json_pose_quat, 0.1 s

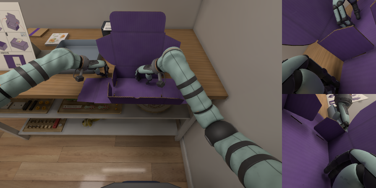R 595 -9 858, 13 6 -99, 49 86 12, 30, tips 11 18 104, 18 61 105, 4 61 106. L 641 180 851, 14 -16 -98, -60 77 -21, 0, tips 11 -38 101, 20 -39 104, 3 -42 105. Base. Head 0 40. Camera 186 1 1285, 61 0 -79, 0 -100 0
{"right": {"position": [0.595, -0.009, 0.858], "rotation": [0.054, 0.258, 0.964, 0.047], "gripper": 0.030, "thumb": [0.011, 0.018, 0.104], "index": [0.018, 0.061, 0.105], "middle": [0.004, 0.061, 0.106]}, "left": {"position": [0.641, 0.180, 0.851], "rotation": [0.040, -0.326, 0.939, -0.098], "gripper": 0.000, "thumb": [0.011, -0.038, 0.101], "index": [0.020, -0.039, 0.104], "middle": [0.003, -0.042, 0.105]}, "base": [0.000, 0.000, 0.000], "head": [0.002, 0.699]}

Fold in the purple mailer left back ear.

{"right": {"position": [0.596, -0.009, 0.854], "rotation": [0.054, 0.257, 0.964, 0.048], "gripper": 0.031, "thumb": [0.010, 0.017, 0.105], "index": [0.018, 0.060, 0.105]}, "left": {"position": [0.631, 0.183, 0.847], "rotation": [0.036, -0.325, 0.940, -0.096], "thumb": [0.010, -0.038, 0.101], "index": [0.021, -0.041, 0.104], "middle": [0.003, -0.040, 0.105]}}
